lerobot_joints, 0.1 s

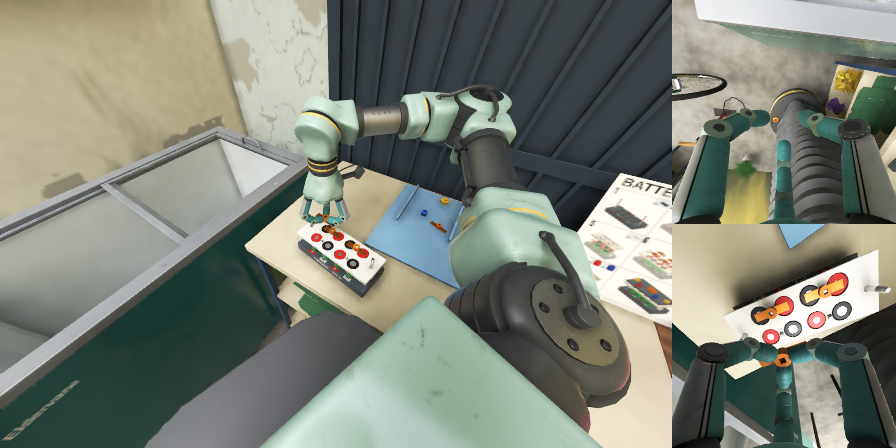R joints 101 56 -97 120 -118 108 69, 419 -267 980, -1 0 -100, -76 65 1, 14, tips 0 -16 132, 13 7 132, -12 7 132. L joints 130 63 -117 119 -106 110 -18, 391 330 1064, -1 0 -100, 83 -56 -1, 39, tips 0 28 147, 24 -14 147, -24 -14 147. Torso joints 356. Base. Head -37 47. Camera 89 -47 1391, 54 -41 -73, -60 -80 0
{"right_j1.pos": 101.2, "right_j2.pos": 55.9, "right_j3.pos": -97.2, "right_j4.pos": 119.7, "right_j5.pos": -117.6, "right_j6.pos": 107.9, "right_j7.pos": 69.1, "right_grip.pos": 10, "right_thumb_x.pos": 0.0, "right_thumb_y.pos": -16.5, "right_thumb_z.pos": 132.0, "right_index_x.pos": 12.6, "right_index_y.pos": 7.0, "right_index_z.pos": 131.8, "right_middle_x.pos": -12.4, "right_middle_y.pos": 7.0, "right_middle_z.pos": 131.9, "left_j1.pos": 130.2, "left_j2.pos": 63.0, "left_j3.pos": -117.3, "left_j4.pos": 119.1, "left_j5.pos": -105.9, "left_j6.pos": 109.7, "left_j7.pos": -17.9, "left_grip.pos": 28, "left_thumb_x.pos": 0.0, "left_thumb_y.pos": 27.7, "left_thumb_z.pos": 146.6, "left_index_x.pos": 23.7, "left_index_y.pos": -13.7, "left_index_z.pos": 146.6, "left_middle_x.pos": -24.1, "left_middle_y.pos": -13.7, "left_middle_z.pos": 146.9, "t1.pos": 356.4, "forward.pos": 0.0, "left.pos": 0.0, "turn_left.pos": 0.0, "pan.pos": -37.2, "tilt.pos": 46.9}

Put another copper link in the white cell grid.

{"right_j1.pos": 98.1, "right_j2.pos": 53.6, "right_j3.pos": -96.9, "right_j4.pos": 118.9, "right_j5.pos": -119.0, "right_j6.pos": 106.1, "right_j7.pos": 73.7, "right_grip.pos": 0, "right_thumb_x.pos": 0.0, "right_thumb_y.pos": -14.2, "right_thumb_z.pos": 130.7, "right_index_x.pos": 9.2, "right_index_y.pos": 5.0, "right_index_z.pos": 129.9, "right_middle_x.pos": -8.9, "right_middle_y.pos": 5.0, "right_middle_z.pos": 129.9, "left_j1.pos": 130.3, "left_j2.pos": 63.0, "left_j3.pos": -117.3, "left_j4.pos": 119.2, "left_j5.pos": -105.8, "left_j6.pos": 109.7, "left_j7.pos": -17.9, "left_grip.pos": 28, "left_thumb_x.pos": 0.0, "left_thumb_y.pos": 27.2, "left_thumb_z.pos": 146.8, "left_index_x.pos": 23.5, "left_index_y.pos": -13.7, "left_index_z.pos": 146.5, "left_middle_x.pos": -24.0, "left_middle_y.pos": -13.6, "left_middle_z.pos": 147.0, "t1.pos": 356.4, "forward.pos": 0.0, "left.pos": 0.0, "turn_left.pos": 0.0, "pan.pos": -37.1, "tilt.pos": 46.9}
